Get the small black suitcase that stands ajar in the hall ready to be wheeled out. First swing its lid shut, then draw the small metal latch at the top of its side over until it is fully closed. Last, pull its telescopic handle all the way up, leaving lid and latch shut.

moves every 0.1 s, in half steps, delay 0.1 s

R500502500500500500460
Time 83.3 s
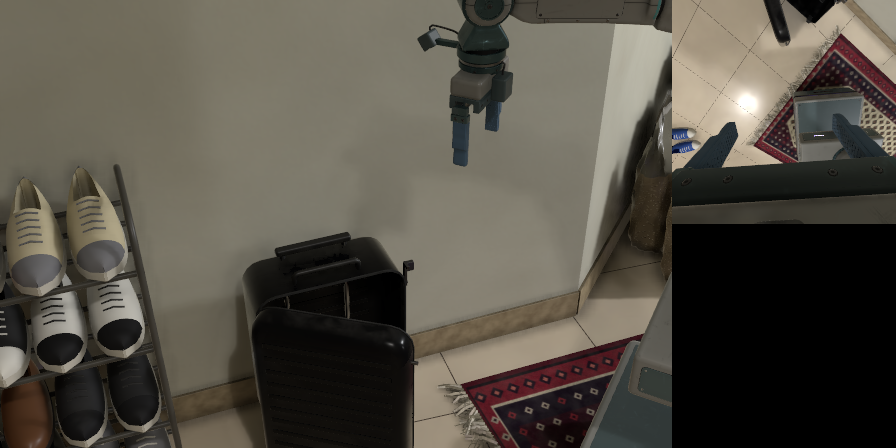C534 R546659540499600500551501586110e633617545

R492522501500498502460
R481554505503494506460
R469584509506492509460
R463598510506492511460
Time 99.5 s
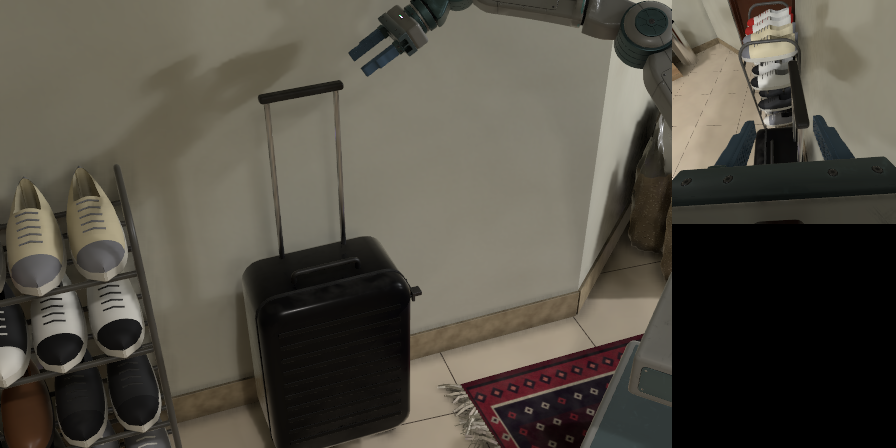C534 R503664635417550474470500596066e633651620

hold
hold
hold
hold
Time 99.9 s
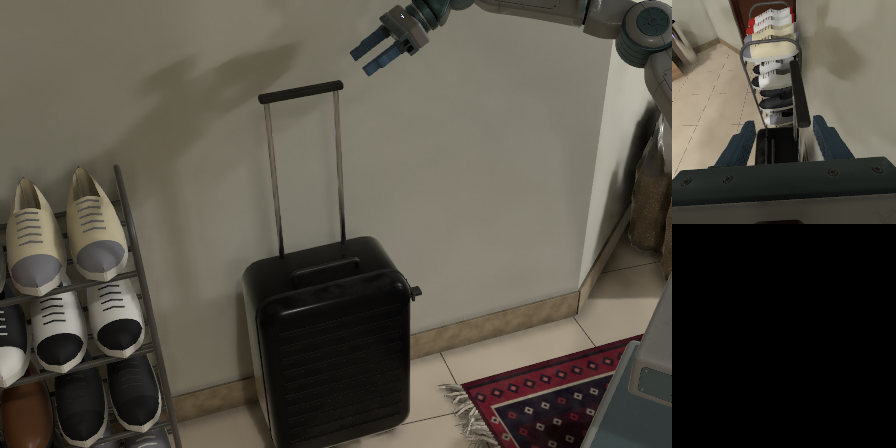C534 R503664634417550474470500595066e633651620

hold
hold
hold
hold
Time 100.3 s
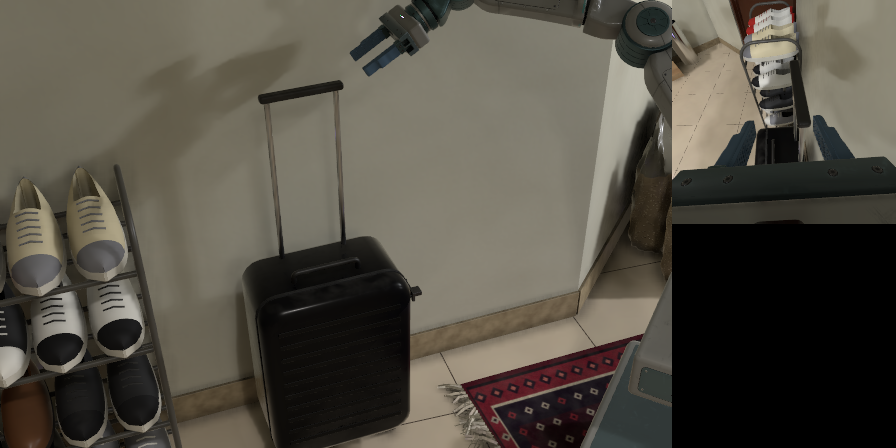C534 R503664634417550474470500595066e633651620

hold
hold
hold
hold
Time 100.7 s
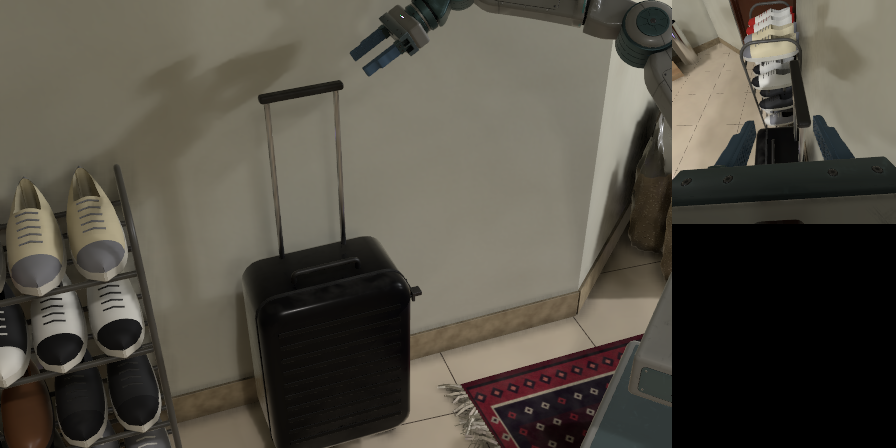C534 R503664634417550474470500595066e633651620

done
